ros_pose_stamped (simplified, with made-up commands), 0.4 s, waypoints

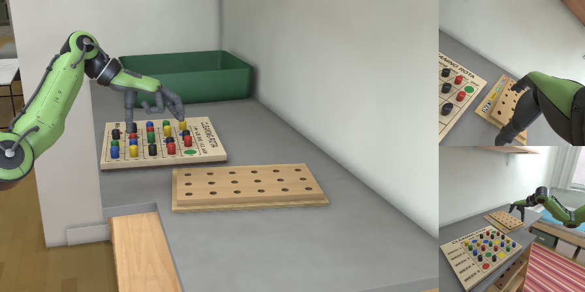R 506 -373 952, 17 -15 -97, 73 -64 23, 96, tips 15 -12 123, 24 102 126, 6 107 125, -10 40 66. Base. Camera -211 -1211 1299, 70 63 -35, 66 -75 -1
pose: {position: {x: 0.5061, y: -0.3727, z: 0.9516}, orientation: {x: 0.904, y: 0.412, z: 0.048, w: 0.104}}
gripper: {position: 0.0960}
thumb: {thumb_x: 0.0151, thumb_y: -0.0125, thumb_z: 0.1228}
index: {index_x: 0.0238, index_y: 0.1016, index_z: 0.1256}
middle: {middle_x: 0.0061, middle_y: 0.1066, middle_z: 0.1255}
ring: {ring_x: -0.0099, ring_y: 0.0404, ring_z: 0.0660}
base: {forward: 0.0000, left: 0.0000, turn_left: 0.000}

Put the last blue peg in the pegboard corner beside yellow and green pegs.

pose: {position: {x: 0.5059, y: -0.3789, z: 0.9514}, orientation: {x: 0.909, y: 0.402, z: 0.044, w: 0.104}}
thumb: {thumb_x: 0.0151, thumb_y: -0.0125, thumb_z: 0.1226}
index: {index_x: 0.0241, index_y: 0.1058, index_z: 0.1239}
middle: {middle_x: 0.0061, middle_y: 0.1068, middle_z: 0.1255}
ring: {ring_x: -0.0098, ring_y: 0.0404, ring_z: 0.0661}
base: {forward: 0.0002, left: 0.0000, turn_left: -0.001}
